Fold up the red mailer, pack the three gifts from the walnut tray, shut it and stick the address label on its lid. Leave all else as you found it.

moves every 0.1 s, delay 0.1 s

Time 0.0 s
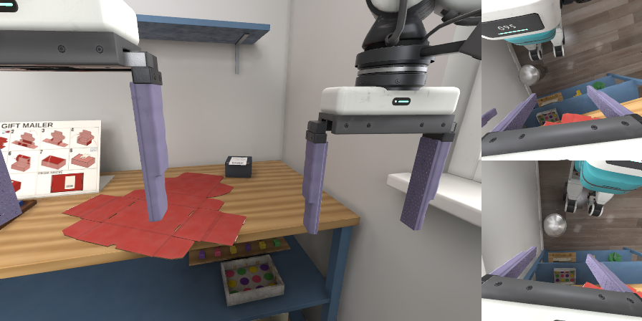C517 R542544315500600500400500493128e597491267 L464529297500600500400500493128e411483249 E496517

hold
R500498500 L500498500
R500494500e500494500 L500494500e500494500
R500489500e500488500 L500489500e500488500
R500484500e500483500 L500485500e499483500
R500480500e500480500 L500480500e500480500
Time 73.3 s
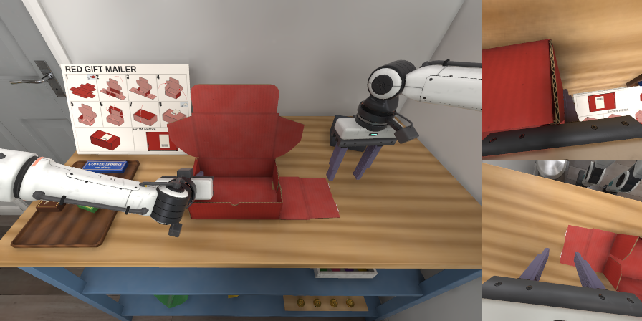C544 R571613350500600500400500493053e610529287 L468627364500559581400500500009e406547295 E500544

R504514500500500500460
R504514500500500500460
R504514500
R504514500e500502500
R504514500
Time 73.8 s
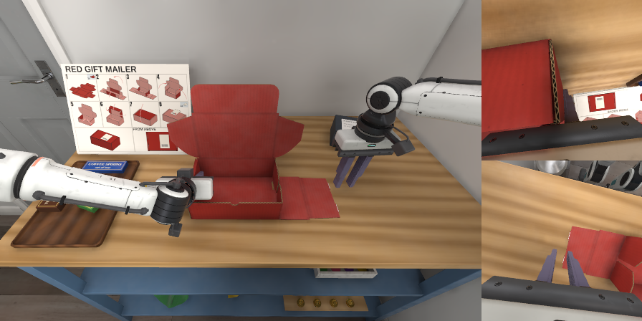C544 R574621349500600500400500493016e610533287 L468626364500559581400500500009e406547295 E500544

R503514500
R503517500
R501520500
R498523501
R494518501
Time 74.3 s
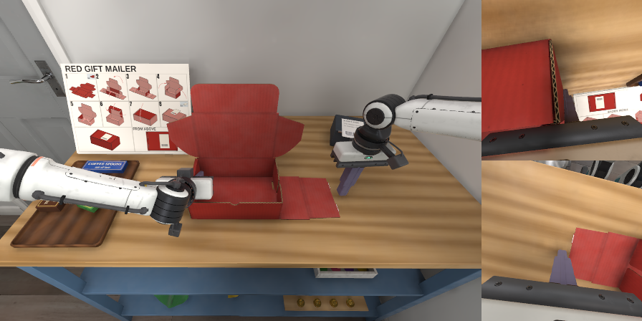C544 R575630349500600500400500493000e610536288 L468626364500559581400500500009e406547295 E500544

R488508501
R488500501506501502500
R492497501516501505500
R494494500518503511500e535495467
R493493499512505519500e532504467
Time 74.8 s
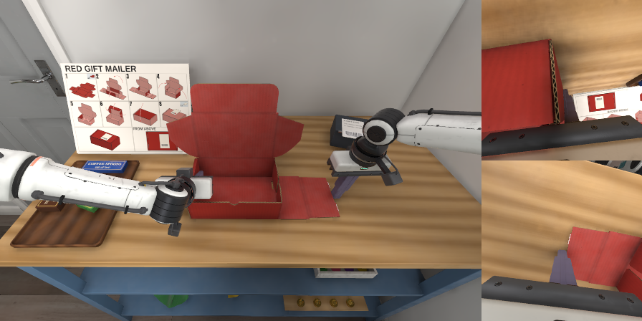C544 R571632349495599515400496495000e614537285 L468626365500559581400500500009e405547295 E500544

R493495499506506524500e528511467
R493496499503507525500e521514472
R492494500500505525500e515514478
R489489501498500526500
R485482501496496521500
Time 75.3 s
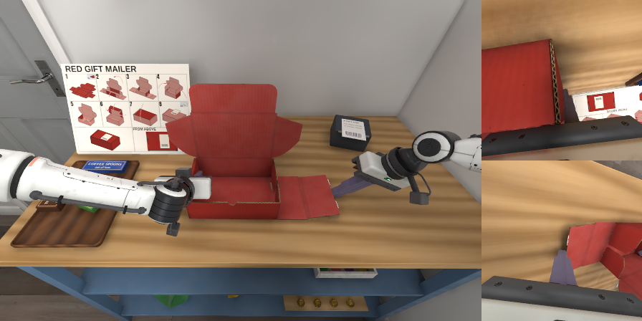C544 R569629349456586525411454504000e627542269 L467626365500559581400499501009e405547295 E500544

R482476501494493513500
R478473502492491506500
R478472502491492501500
R480472502492494500500
R481474503494495500500
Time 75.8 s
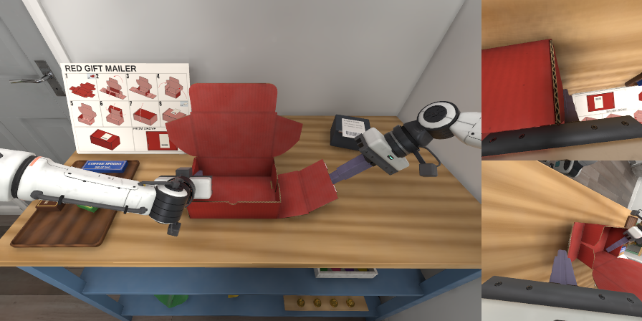C544 R560615349441580507419441501000e624544274 L467626365500559581400500500009e405547295 E500544

R486481502496496499500
R494492501
hold
R500501501
hold
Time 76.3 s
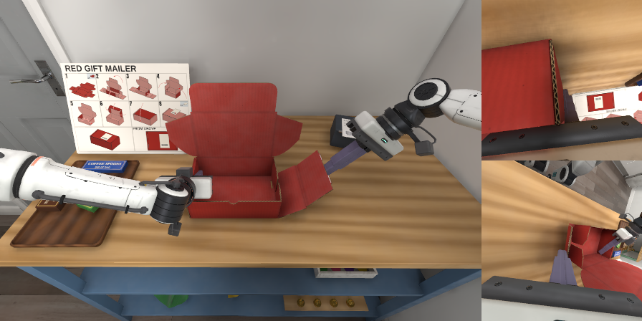C544 R555609350442581500419442500000e619541280 L467626365499559581400500499009e406547295 E500544

hold
hold
R499501501
hold
hold
hold
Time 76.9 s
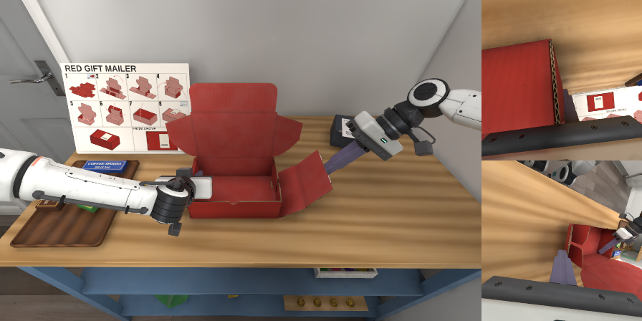C544 R555609350441581500419441500000e619541280 L467626365499559581400500499009e406547295 E500544

hold
R488495502499500502540e496495505
R475489504499499503540
R468489504500499503540
R466492502501500503540
R465497501500500504540
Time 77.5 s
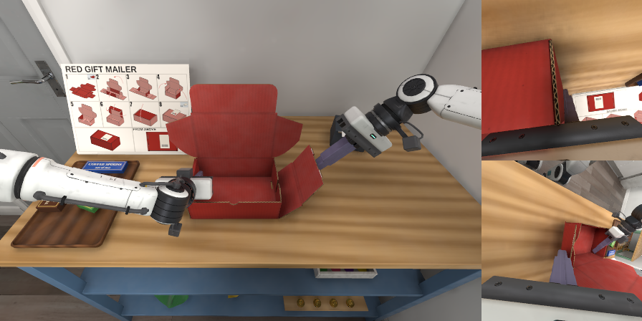C544 R546606351439579499421439500005e616540283 L467627365499559581400500499009e406547295 E500544

R466501501500500504525
R468505501e489502510
R471509501500500502500e488503510
R476515501500500502500e490507507
R481519501
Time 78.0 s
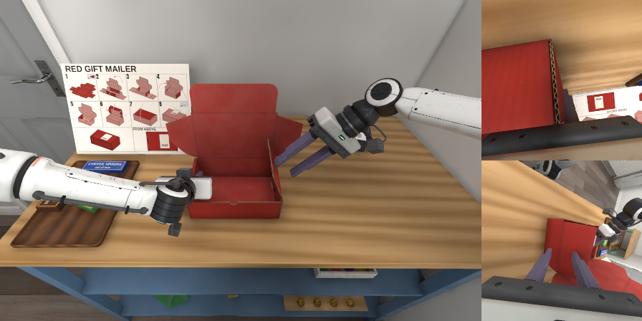C544 R528606351435576500424435499052e610541288 L467626365500559581400500500009e406547295 E500544

R490523502503502498500
R497524504507505493500
R500519507512508487500
R500512510516511484500
R499507511517511484500e489461506
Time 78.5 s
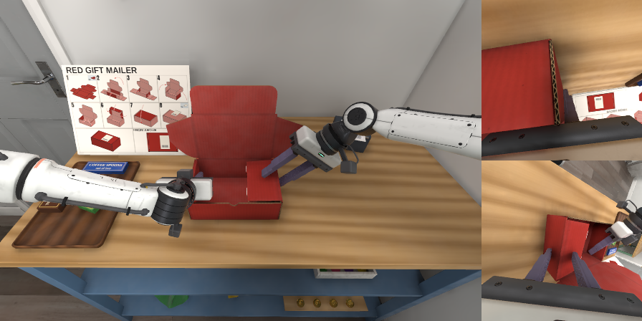C544 R523618353442580512419441498052e608543289 L467628365499559581400500500009e406548295 E500544

R499506509516509486500e479460510
R500506508515508487500e476469510
R501508508515507487500
R501509509515506486500
R501508511518506485500
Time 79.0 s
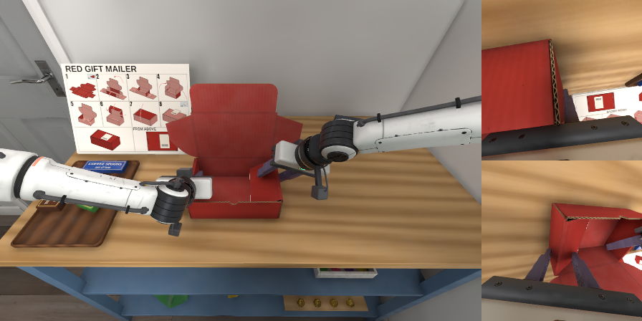C544 R522620357468583546406465498052e599525294 L467626365499559581400500499009e406547296 E500544

R501508513521506485500
R502507513521505485500
R505508513520505485500e476530512
R511509512515504488500e486529507
R516510510509502492500e500523500
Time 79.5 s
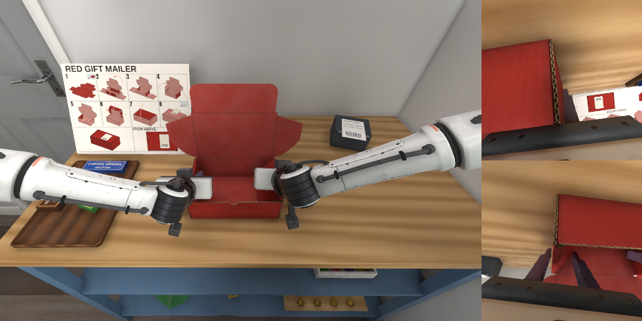C544 R522623363493565575400492498052e587537300 L468627365499559581400500499009e406547295 E500544

R513507507504501496500e505515498
R506503503
R502501501500501499500
hold
R501501501500501500460
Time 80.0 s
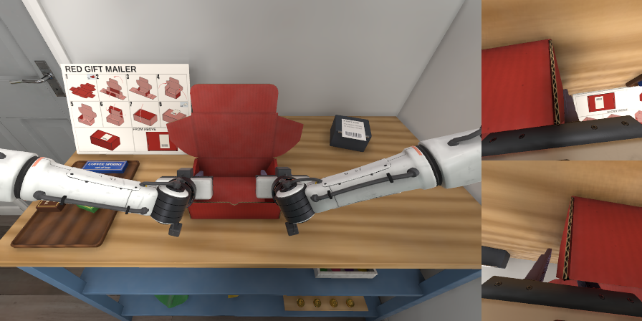C544 R526626365499559581400500499052e588543300 L468627365500559581400500500009e406547295 E500544

R501501501500500500460
R501501501500500500460
hold
R501500501500501499460
R504500501500501499490
